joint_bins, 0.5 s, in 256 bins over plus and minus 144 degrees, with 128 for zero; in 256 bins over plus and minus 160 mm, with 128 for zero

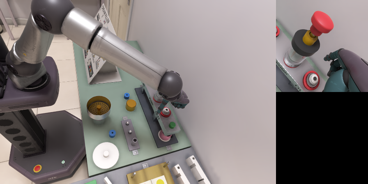R joints 44 39 10 69 29 53 -68, 603 -290 961, 0 0 -100, 95 30 0, 72, tips 14 -12 123, 15 106 123, 7 44 75, -10 40 66, -21 39 59. Torso joints 586. Base. Camera 258 -582 1476, 34 56 -75, 93 -31 19

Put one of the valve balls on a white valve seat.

132 124 129 134 129 129 123 126 128 143 126 128 117 129 128 128 128 128 128 128 128 128 128 128 128 128 128
